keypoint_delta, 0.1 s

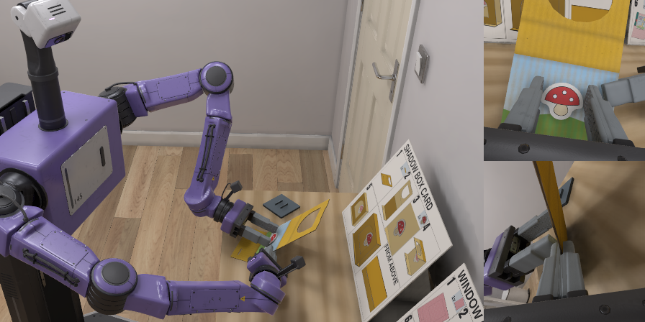R 87 1010 1078, 11 27 96, 68 68 -27, 1. L 88 1006 1142, 89 26 -38, -39 -1 -92, 48. Base. Camera 1863, 1 56 83, 100 -2 0

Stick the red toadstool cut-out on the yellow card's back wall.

R500501500504504499498498502 L504504499503500508496499491 B500500500
